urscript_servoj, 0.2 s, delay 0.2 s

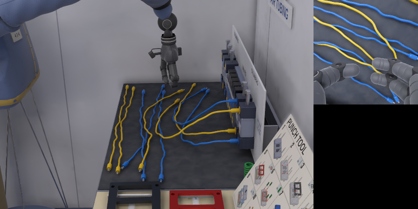R joints 114 12 -119 102 -62 15 73, 737 48 104, 4 0 -100, -26 97 -1, 21, tips 0 -23 158, 15 21 160, -15 21 160. Torso joints 648. Base. Camera 774 -1792 821, -5 91 -40, 100 4 -3
servoj([1.9846, 0.2171, -2.0790, 1.7873, -1.0798, 0.2658, 1.2827])
rq_move(221)
set_thumb([0.000, -0.023, 0.158])
set_index([0.015, 0.021, 0.160])
set_middle([-0.015, 0.021, 0.160])
set_torso([0.648])
set_base([0.000, 0.000, 0.0000])

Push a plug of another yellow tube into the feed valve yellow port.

servoj([1.9892, 0.1371, -2.1105, 1.7237, -1.0194, 0.2962, 1.0204])
rq_move(220)
set_thumb([0.000, -0.022, 0.158])
set_base([0.000, 0.000, -0.0004])
